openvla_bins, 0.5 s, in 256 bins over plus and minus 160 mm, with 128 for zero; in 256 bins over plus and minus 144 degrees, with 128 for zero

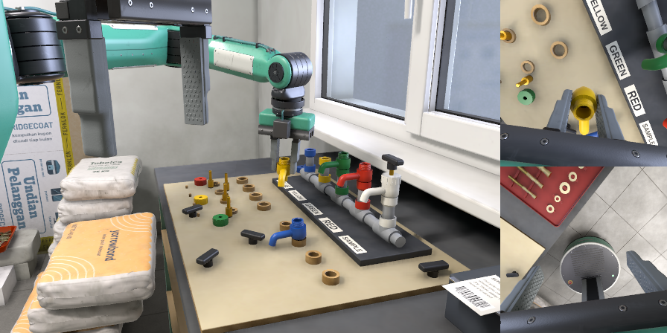R -73 -34 331, 2 96 28, -41 26 -87, 110. L 75 0 940, -2 93 36, 93 15 -33, 31. Base. Camera 403, -2 -96 -28

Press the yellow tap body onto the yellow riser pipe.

128 128 128 128 128 128 255 188 81 192 124 168 140 0 128 128 128
